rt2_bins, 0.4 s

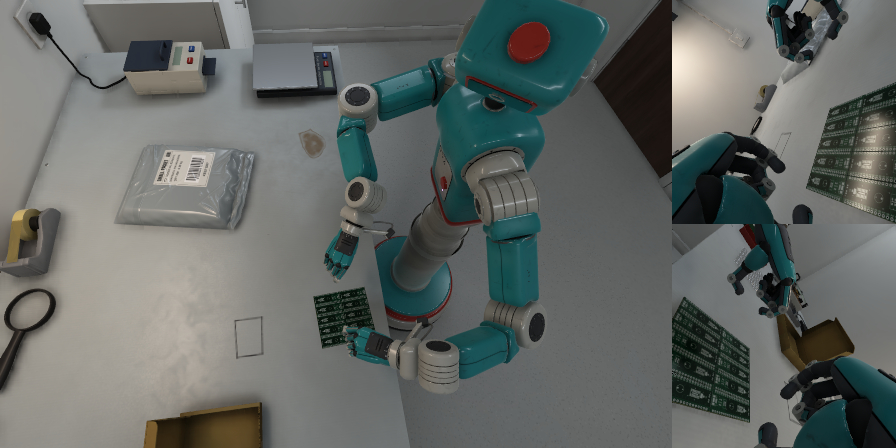R 344 201 63, 24 24 -94, 42 85 32, 12, tips 11 16 72, 11 46 73, 4 29 49, -6 27 44, -14 26 40. L 326 327 48, 32 -12 -94, -81 47 -34, 16, tips 10 -12 72, 11 -48 72, 4 -29 49, -6 -26 43, -14 -26 39. Camera 399 421 687, -9 -47 -88, -99 11 4

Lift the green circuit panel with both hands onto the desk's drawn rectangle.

0 134 135 113 128 129 124 209 128 128 128 128 128 128 128 128 128 128 128 128 128 128 128 139 133 122 136 127 90 251 129 123 127 129 133 127 129 128 128 128 128 128 128 128 128
